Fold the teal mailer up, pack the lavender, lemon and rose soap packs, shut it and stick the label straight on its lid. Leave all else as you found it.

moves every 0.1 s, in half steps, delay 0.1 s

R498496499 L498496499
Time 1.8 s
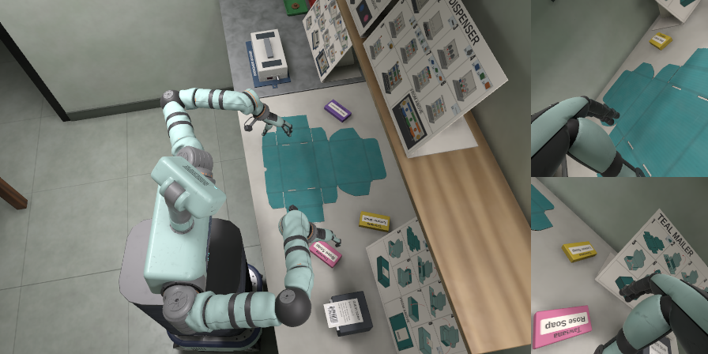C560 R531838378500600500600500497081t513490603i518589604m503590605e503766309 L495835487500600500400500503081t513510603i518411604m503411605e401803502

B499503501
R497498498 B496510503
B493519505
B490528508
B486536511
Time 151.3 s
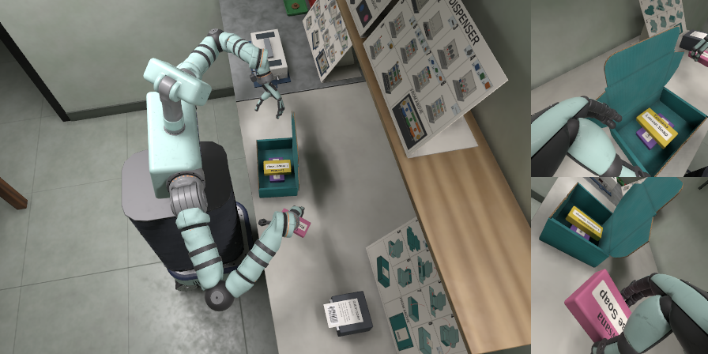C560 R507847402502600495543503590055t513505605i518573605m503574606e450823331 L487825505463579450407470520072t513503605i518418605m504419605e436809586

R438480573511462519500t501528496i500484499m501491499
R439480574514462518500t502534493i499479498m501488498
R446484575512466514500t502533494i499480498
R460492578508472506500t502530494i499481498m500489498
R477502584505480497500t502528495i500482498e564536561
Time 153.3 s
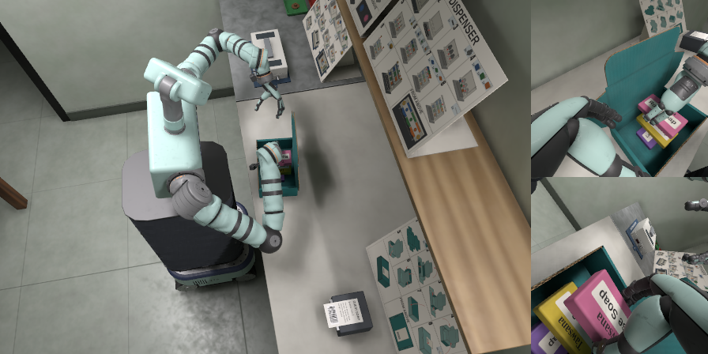C560 R495854471526597501495500600054t513506605i517573605m503573605e486842382 L487825506464579450407470520072t513503605i518418605m504419605e436809586

R498540499500502500500t501522497i500486499m500492499
R497542498
R497534498
R498524499t500521497
R498516499
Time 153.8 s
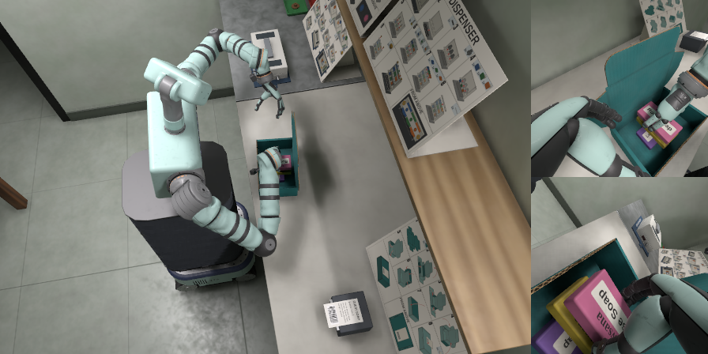C560 R495863471526597501496500600055t513506605i518573605m503573605e481847381 L487825506464579450407470520072t513503605i518418605m504419605e436809586

R497508498t500521498i499487499
Rt501520498m501493499
R498496499t501519498i500488499
hold
Rt501518499i500489500
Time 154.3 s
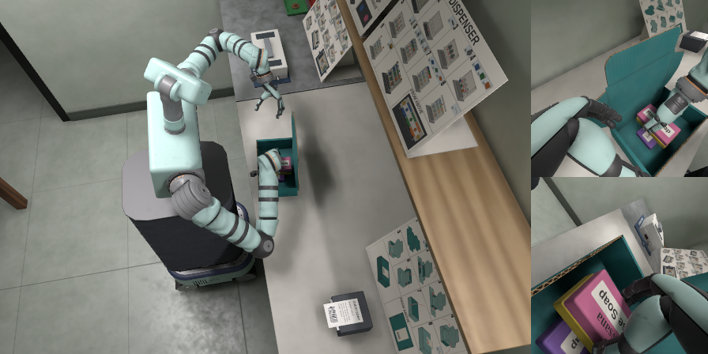C560 R495866471526597501496500600055t512506604i517573605m504573605e479849380 L487825506464579450407470520072t513503605i518418605m504419605e436809586

hold
hold
R500496497t501522497i499487499
Rt502527496i499484498m500491499
Rt502528495i499483498m500490499
Rt502527496
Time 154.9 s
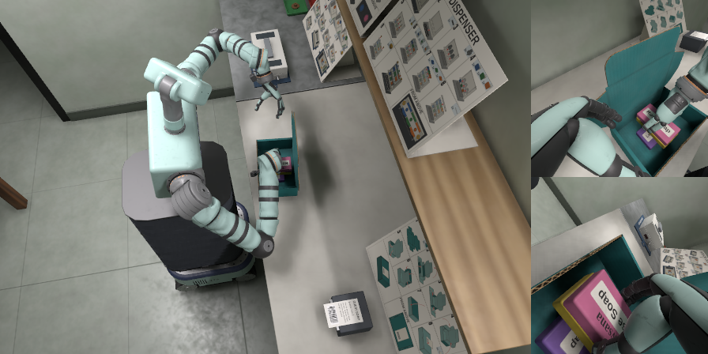C560 R496866471526597501496500600054t513506605i518573605m504573605e479849380 L487825506464579450407470520072t513503605i518418605m504419605e436809586

Rt502526497i500484499m500491499
R497498498t501513500i500492500m500495500
Rt500501500i499500500m501500500
Rt500499500i500501500m500501500
Rt500499500i500502500m500502500
Rt500499500i500502500m500502500
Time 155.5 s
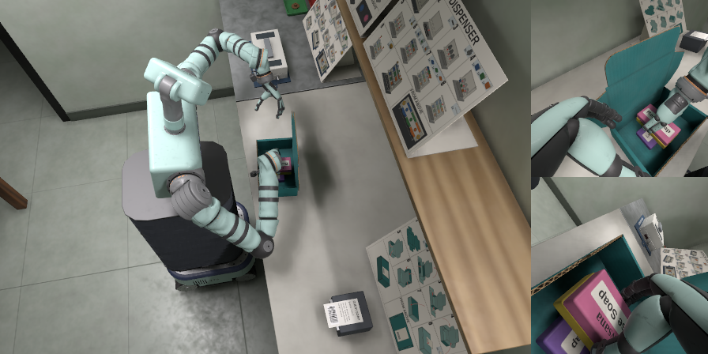C560 R495866471526597501496500600059t513504605i518575605m504575605e479849380 L487825506464579450407470520072t513503605i518418605m504419605e436809586

Rt500498500i500503500m500503500
Rt500493500i500507500m500507500
Ri500506500m499505500
Rt500496500
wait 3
R498482499e505498507
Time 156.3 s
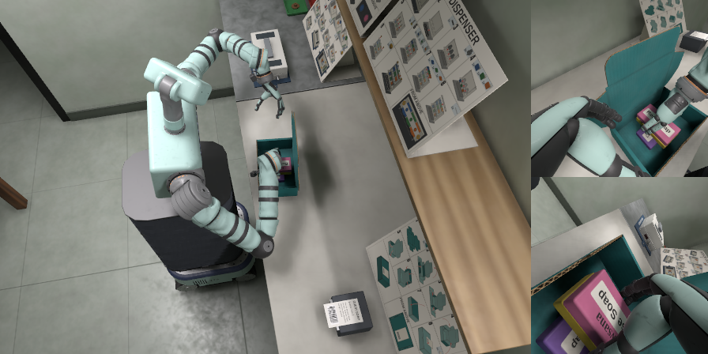C560 R495866471526597501496500600072t513497605i518582605m503581605e479849380 L487825506464579450407470520072t513503605i518418605m504419605e436809586

R498456499
R498440499
R498436499
R498450499
R498474499
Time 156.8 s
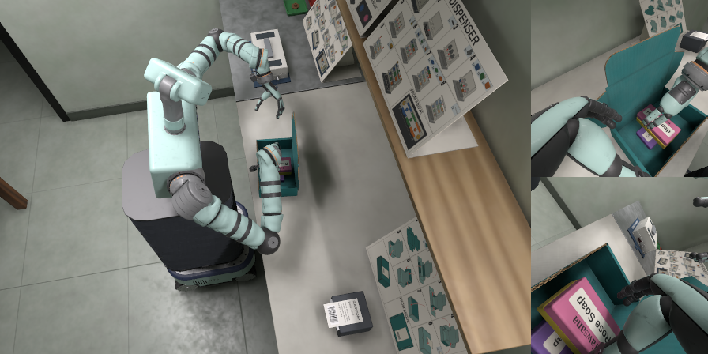C560 R495855471526597501496500600072t513497605i518582605m503581605e486843382 L487825506464579450407470520072t513503605i518418605m504419605e436809586

hold
hold
hold
B496501497
B484504488
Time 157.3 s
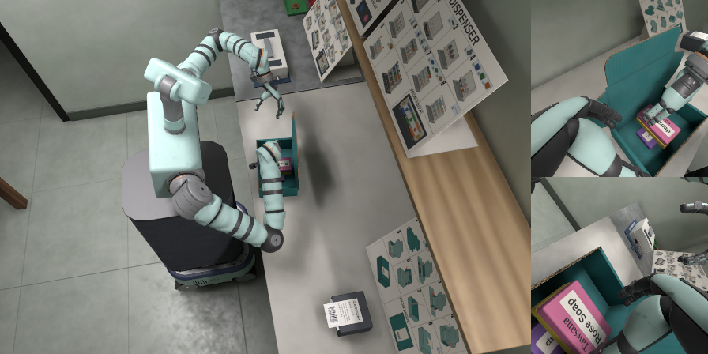C560 R495852471526597501496500600072t513497605i518582605m503581605e487840382 L487825506463579450407470520072t513503605i518418605m504419605e436809586

B470509478
B460512471
B457512469
B462510473
B475507481
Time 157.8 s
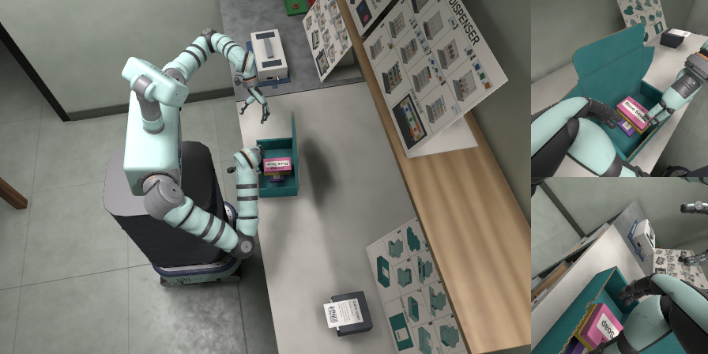C560 R476851465527596499505500600072t513497605i518582605m503581605e464840377 L470824500460579454409470529072t513503605i518418605m504419605e429808585

hold
hold
hold
hold
hold
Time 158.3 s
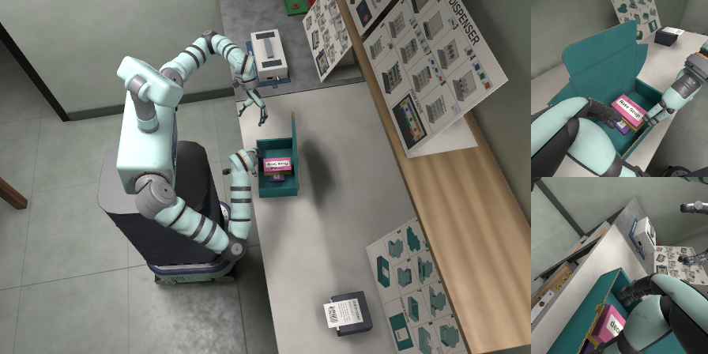C560 R475853464525597498508500600072t513497605i518582605m503581605e455841376 L471826499457578455410469531072t513503605i518418605m504419605e428809585

hold
hold
hold
hold
hold
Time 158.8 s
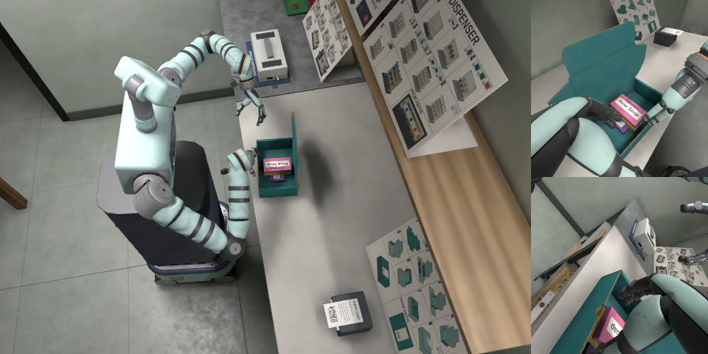C560 R473852464526597498508500600072t513497605i518582605m503581605e455840376 L469825499458578455410470531072t513503605i518418605m504419605e428809585

R514462475507488498500 L500486538500512477500t500496500i500503500m500504500
R531426453514478498500 L507476579499526456500t500495500i500505500m500505500e427518529
R536416447516476500500 L507476592500530449500m500505500e422536522
R539418447517474498500 L508478590500532449500t500499500i499500500m500501500e430550511
R539416450518472496500e499474469 L509478589500532449500t500492500i499505500m500503500e444560500
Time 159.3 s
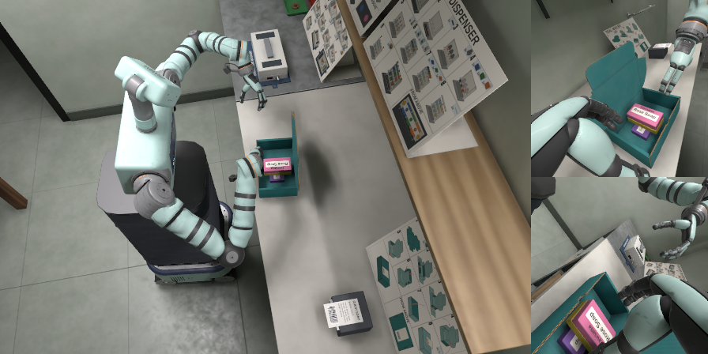C560 R480838455526596511492490599072t513497605i518582605m503581605e455834368 L471821515477589460412499548063t513498605i518423605m504423605e414813590

R539418450522470494500 L509478589500530449500t500499500i500502500m500501500e457564489
R545434452530472491500 L505480581500526449500t500495500i500503500m500502500e471568482
R554452454539476490500 L505480565498526448500t500503500i500499500m500499500e487566475
R569478455547480489500 L514486537497528449500e510564465
R583502453553484488500 L528494507495530451500m500499500e535560456
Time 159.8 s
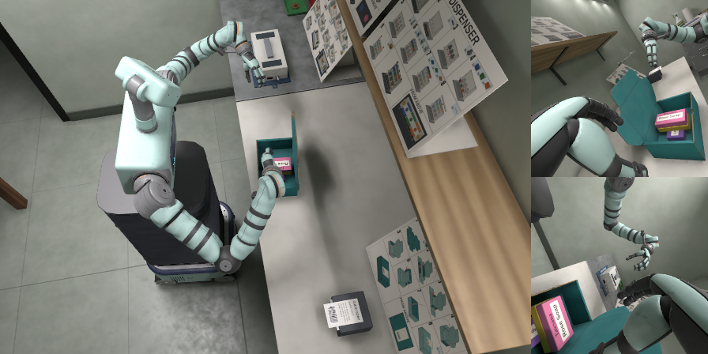C560 R494820443526585545465465587072t513497605i518582605m503581605e453832362 L475816537512590459438539568058t513495605i517425606m504425605e403831586

R591516452555488488500 L544504476493534454500e559558444
R587520457554490489500 L557512453491538457500e576552435
R554514474533496493500 L564516441492540458500e584540429
R515504491511500496500 L567516438492540458500
L565514437491540457500
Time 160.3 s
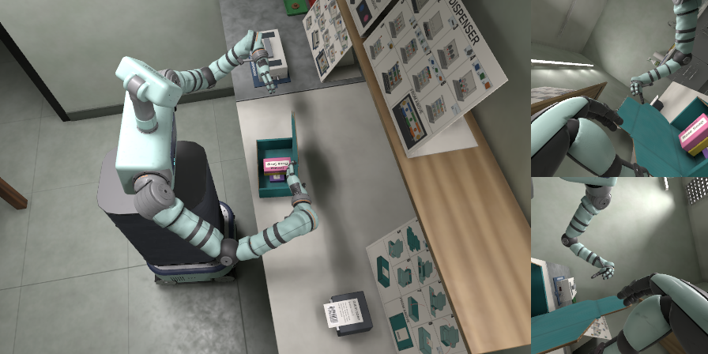C560 R514823434526557578454436562072t513497605i518582605m503581605e452842372 L491819527531576444487562577060t513497605i517424606m504424605e420846570

L565514437491540457500
L567516438492540458500
L564516441492536461500
L538508464494520475500
L510500490
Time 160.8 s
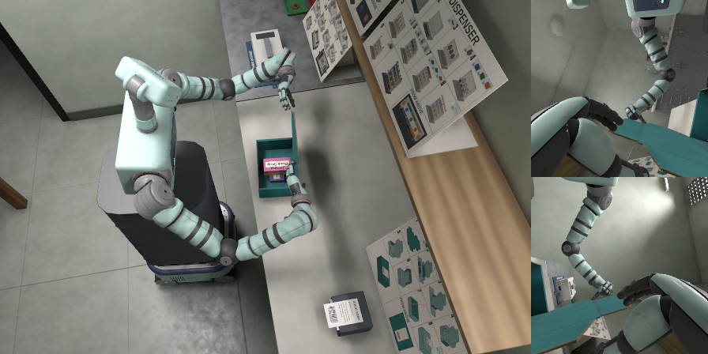C560 R513823434526557578454437562072t513497605i518582605m503581605e451842372 L510823509532558425539564566060t513497605i517424606m504424605e442844551

L496496502
hold
hold
hold
R499516507t500504500i500495500m500495500 L499514492
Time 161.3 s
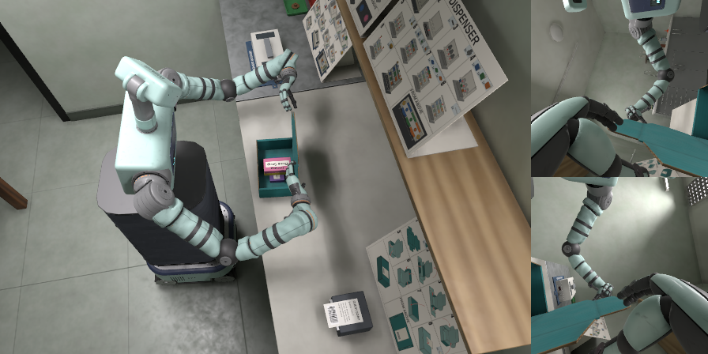C560 R513823434526557578454437562072t513497605i518582605m503581605e451843372 L510823509533557425540564566060t513497605i517424606m504424605e443843550

R496532515 L498532486
R495538516m500495500 L497538485
R498538516t500503500i500497500 L497538485e496516476
R498538516t500507501i500495501m500497500 L498538483e497516475
R496534515499502504500t500500499i500499500m501500500 L498534483502500504500e496512482
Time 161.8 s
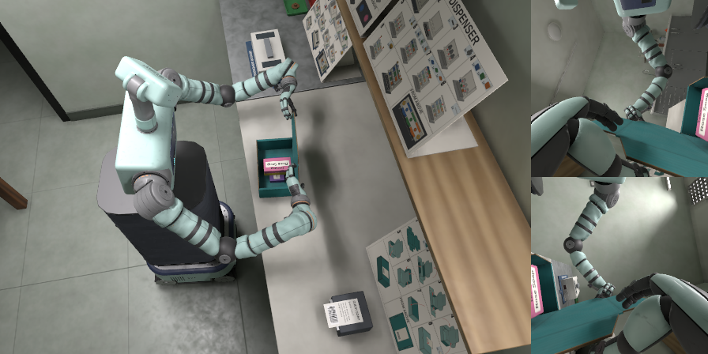C560 R513833438526557578454437562062t513502605i518576605m503576605e449846376 L510833505533557425540564566060t513497605i517424606m504424605e441847546

R497516510493506522500t500504500i500497500m500498500 L497518490506494522500
R496500505488512539500t500512500i500492500m500495500 L495498496510488539500
R492494504485518539500t500499500i500501500m500501500 L491492495512482540500
R486494505485522529500 L488494493512478530500
R484496508487528520500t501493499 L486496492513472523500t500499500
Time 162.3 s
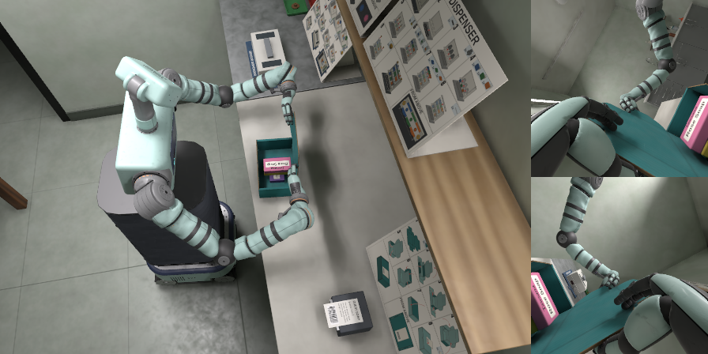C560 R512837440518570569478434572053t512507605i518572606m504574605e448847374 L509837503524570433515566574062t512498605i517424606m504424605e439849547

R483498509485534516500t501495499m499502500 L486498489512468517500t501494500i500503500m499502500
R484498510486534512500m499502500 L485498486513466513500t501489500i500506500m499504500e475524493
R485498513488534509500t503498500e482512491 L485498483513466510500t502487500i500507500m499505500e476524489
R485500513489536504500t504500500e481516498 L485498483512464504500t502491500i500504500m500503500e473526486
R485500516490536500500m499501500e480516502 L486498482510464500500t502496500i501500500m499500500
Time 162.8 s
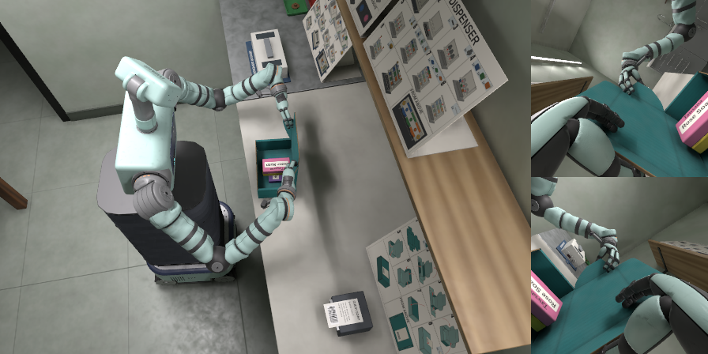C560 R508837443528581552511444582063t510500604i518575606m504576605e442849368 L506837501532581451482556581051t511492604i517430606m504427605e432855547

R486498517494534501500t504501500e483518509 L489498481504468501500t502500500i500497500m500498500
R489498517499530502500t505502501 L490496480502472501500t502501500
R491498518500526500500 L490498480500474500500t503498500i500502500m500501500
R491498518501522498500t505502501 L492498478498478499500i500502500m500504500
R492498519502516501500 L494498478499484502500
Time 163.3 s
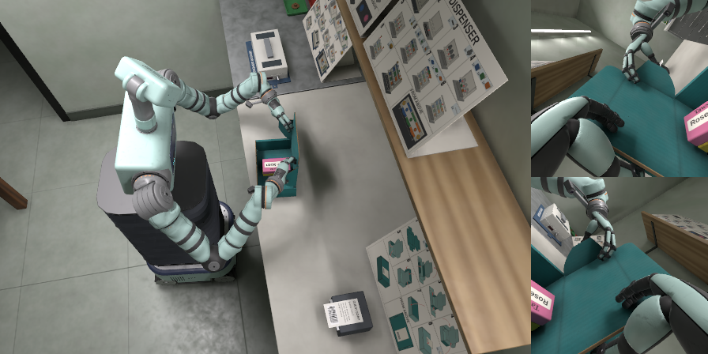C560 R506837447541582539534446577061t512501604i518575606m504575605e438854371 L504837496544583465459553574052t510493604i518430606m504428605e425861541

R496498522500510503500t505502501 L496498479499490502500t503502500i500496500m500498500
R496498515500506503500 L497498485499494502500t503505500i500494500m500494500
Rt505503500m499503501 Lt504505500
R499498502500500500500t501503500i500499500m500499500 L497498498
Rt500509500i500495500m500496500 Lt505501501
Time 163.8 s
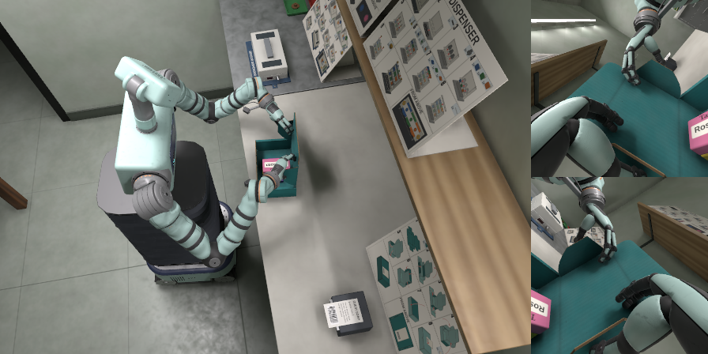C560 R505837450543583537540446574060t513503605i518575606m503575605e437856375 L504837493546583467453554570061t511498604i518425606m504426605e424863537

R499498502504498498500t500516500i500491500m500494500 L497496500497502498500
R499490494523494493500t500512500i500494500m500496500 L500490503477506490500m499498501
R500484487543490488500t500497500i500505500m500504500 L501486506457510484500t504498500m500499500
R496486482555490485500t500491499e440538509 L497488510446510481500t503497500e456520501
R495492483548494487500t501491499 L495492513451508485500t502496501m500501500e460514512
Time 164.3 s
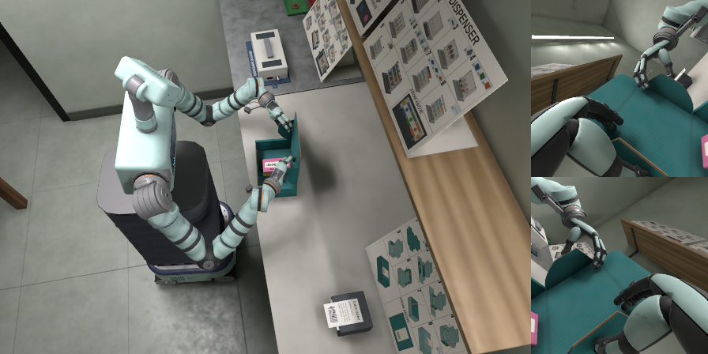C560 R505835449545569557532428562053t512507605i518571606m503573605e431860374 L504835493550569448463571559065t514501604i518425606m503423605e420865535

R498498493525498494500t502494499 Lt501494501
R500498500
L500498497498500499500t500493500
Rt502500500 Lt500493500
Rt502501500 L498496499t500493500
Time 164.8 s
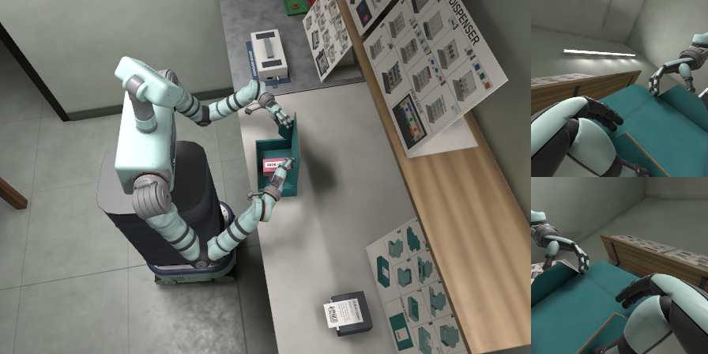C560 R505834448546557568528418550063t512499604i518575606m503576605e424864376 L503834494551557436468582547062t514499605i518425606m503424605e415867536

R497496500t503502501 L497496500
R495496493522498497500t503502501 L497496508478502496500e484506498
R495498483553498494500t503503501e452532551 L494496518447502489500t500495500e466514488
R499500479567502499500e446536575 L497498523434500494500e463516476
R502500478567504509500t502503500e454528578 L500502523434496504500e472516455
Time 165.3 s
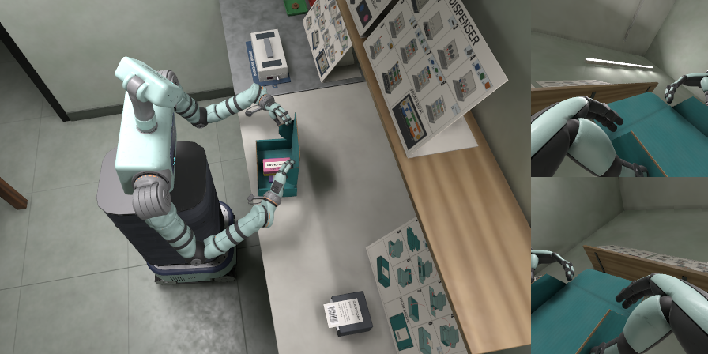C560 R505834446546537581526407527062t513501604i518575606m503576605e419867381 L503834497553537423472593525059t513495604i518425606m503424605e411869535

R508504481560506521500t502504500e465518567 L504504518439494516500t501498500e478514447
R511506483552504534500e472512549 L509506515445496528500
R513508490542494543500e492502504 L513508510455506541500
R515506497529478551500t502503500e519488449 L515506504466522550500t501500500
R519506502515460550500e554472412 L520506498480538548500t502501500
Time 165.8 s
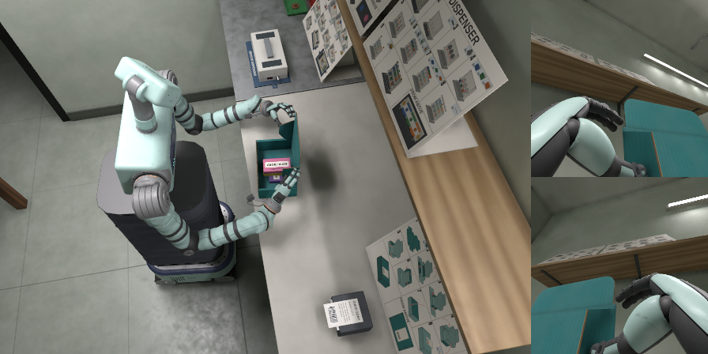C560 R508835442539508592554417485060t513503604i518575606m503576605e411872393 L505835501547509412448583480057t512494604i518425606m503424605e405872528

R518506509504448544500t501502500 L520506490494552543500
R515502514489440530500 L515502484509562530500t502502501
R508496519479434511500t500500501 L508496481520568510500
R494496518476442491500 L494496482525558494500t501502500
R476498511476456476500 L477498487526542480500
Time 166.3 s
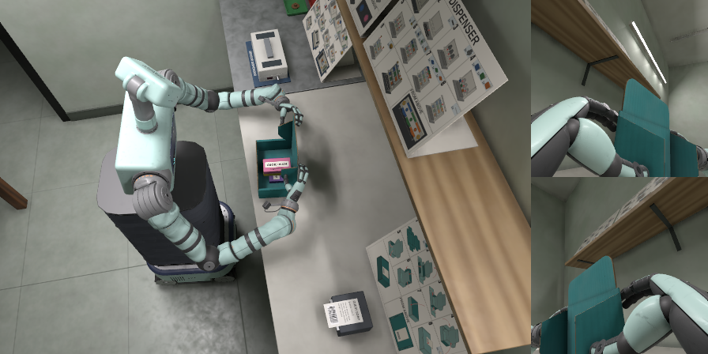C560 R510836446483521596572436526059t514504605i518575606m503576605e432859373 L508836497491521403427565521059t514496605i518424606m503424605e423860549

R465502508478470473500t499500500 L467502487524528476500
R464506507481482475500 L466506488521518476500t499501500
R467508507483486476500t498500500 L467508490520514478500t499501500
R468512508482488478500 L470512489518512481500
R471514508483490479500t499500499 L472514491516510482500
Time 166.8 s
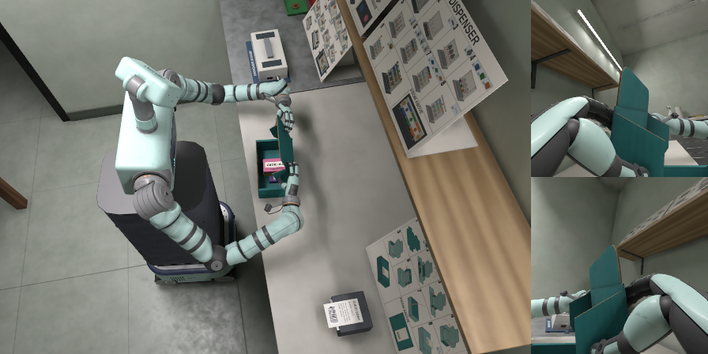C560 R501839448470544584548430554060t513504605i518576606m503576605e440852370 L499840494477545414449570550061t513498605i518424606m503424605e429853553

R472514506486490482500 L473514492516510482500
R472516506485490483500i500500499 L473514492515508484500
R473516505487492485500 L475516493515508487500
R473516505488494480500 L475516493514506483500t500499500
R475518503489496471500i500499500 L474518495513504474500
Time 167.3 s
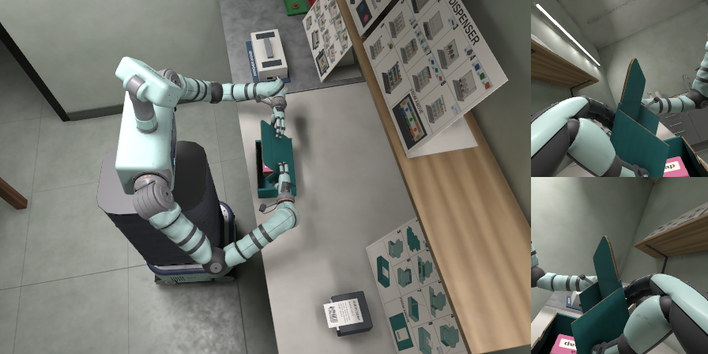C560 R494845449472561575530432567061t512503604i518577605m503576605e439851368 L493845493479561424464568564062t513499604i518424605m503424605e427853556

R475518503493498464500t501500501 L474518495510504465500t501498500
R475516503494498459500i501498501 L475518496509502459500
R475518503493498457500 L475518496511502457500t501497501i500501500
R476520501494498459500t501503501 L477520494509502459500t501496501i501502500
R483514502495500471500 L484514495507500472500
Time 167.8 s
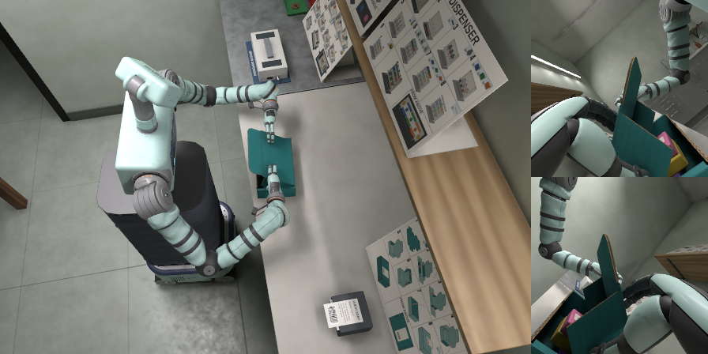C560 R489851449496572569504431572063t513500604i518576605m503576605e433856367 L487851492501572431491569572063t513500604i517424605m503424605e420858555

R492504501t501505500 L494504498503500487500t500494500
Ri500499500 L498498499
Rt501506500 Lt499494500
hold
R502484497t500506500 L497496500t499494500
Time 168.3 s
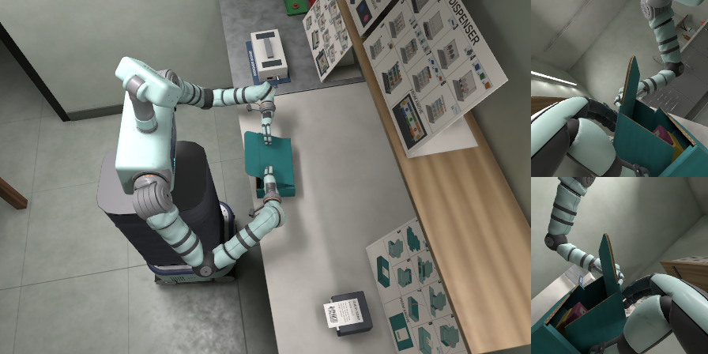C560 R488853449503573568497432573062t513501604i518576605m503576605e430858367 L486853492509573432497568573061t513498604i518424605m503424605e417860553

R506464492498498503500 L498496503
R505452491493498512500 L498496506
R499450492489500524500i500501500 L497496508t499496500
R492450497483498535500t499498500
R486450502475496544500t499497500 L499498502i500503500
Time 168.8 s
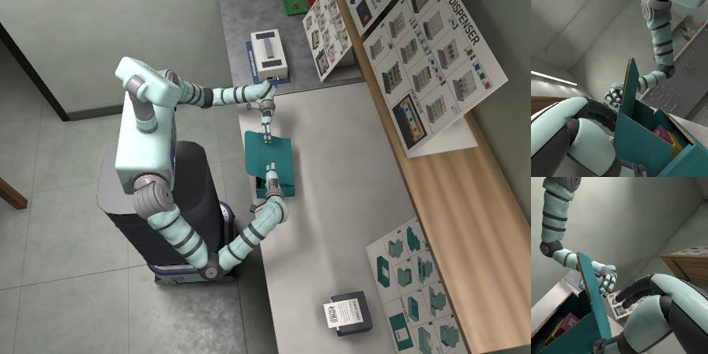C560 R488843447492578563506438578056t513507604i518575605m503576605e436851363 L486853493508573432497568573058t513495604i518423605m503424605e417859554

R481450505472498552500 Lt500499500
R473452512471498553500t500498500 Li500504500
R460458522471496553500 Lt500500501
R447462532471496553500 Lt500501500
R438466540471498553500 Li500504500
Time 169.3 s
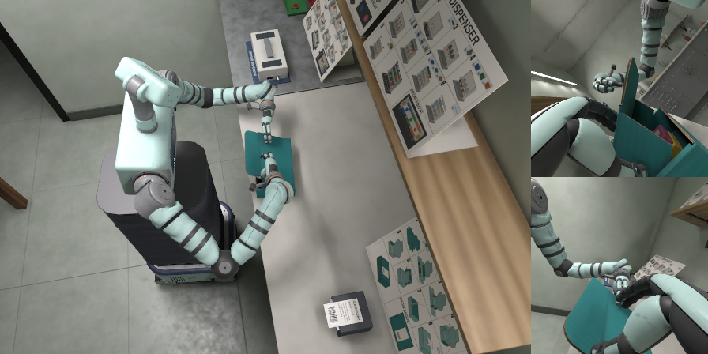C560 R479831450450577540526470592060t513503604i518576605m503576605e451830358 L486853493508573432497568573058t513495605i518424605m503424605e417859554

R433468544472498555500 Lt500501500
R432474541475498549500 Lt500501500
R437484535478498541500 Lt500502500
R446502524485498529500
R457522512492498517500 Li501504501
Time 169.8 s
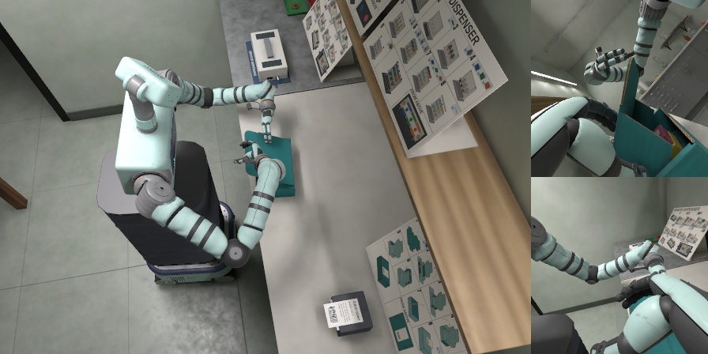C560 R460825460419555521530507595060t513503604i518576605m503576605e460819363 L486853493508573432497568573060t512496605i518424605m503424605e417859554

R473520505
R490506500500500503500
hold
hold
R503510500
